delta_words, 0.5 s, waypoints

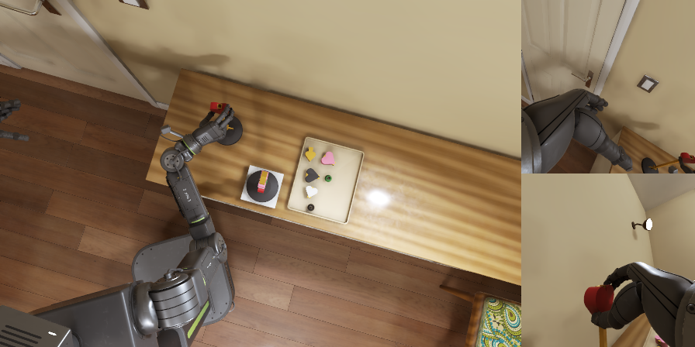R -106 1083 322, 40 37 84, 77 -63 -9, 45, tips 13 11 104, 20 68 105, 6 68 105, -9 36 47, -18 35 43. L -554 867 233, 81 53 24, 40 -20 -89, 81, tips 13 10 103, 18 -89 104, 3 -89 105, -11 -90 102, -24 -88 86. Base. Camera 1357, 1 99 12, 100 -1 0

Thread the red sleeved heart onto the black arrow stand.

R left 1 down 104 close 14t502524495i499487498m500488497r500500500l500500500 L right 0 B500500500
